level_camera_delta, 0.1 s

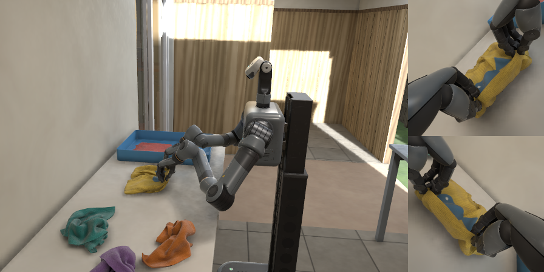R -158 738 1774, -11 99 -2, -98 -11 -14, 0, tips 17 47 120, 25 59 125, 6 49 122, -13 49 121. L -168 741 1623, -10 99 4, 93 11 -36, 0, tips 17 -44 121, 25 -59 125, 6 -57 125, -13 -51 121. Base. Camera 1605, 1 30 95, 100 -3 0

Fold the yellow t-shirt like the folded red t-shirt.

R516514499500500503500t504523487i498478491m500497498r500501500 L516514499501500503500t504474486i498521490m500510495r500500500 B500500500
